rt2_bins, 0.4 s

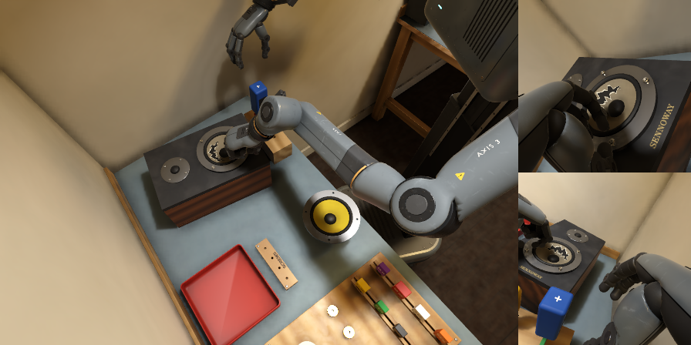R 494 -296 273, 2 25 -97, 96 26 9, 64, tips 16 6 123, 27 87 125, 6 87 125, -16 88 121. L 571 -49 173, 0 1 -100, -96 28 0, 5, tips 17 -31 108, 25 -62 109, 6 -44 75, -13 -40 67. Base. Camera 558 442 928, -2 -48 -87, -98 19 -9

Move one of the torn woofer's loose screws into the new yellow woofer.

0 128 128 128 128 128 128 82 128 128 128 128 128 128 128 128 128 128 128 128 128 128 117 128 128 128 243 128 128 128 128 128 128 128 128 128 128 128 128 128 128 128
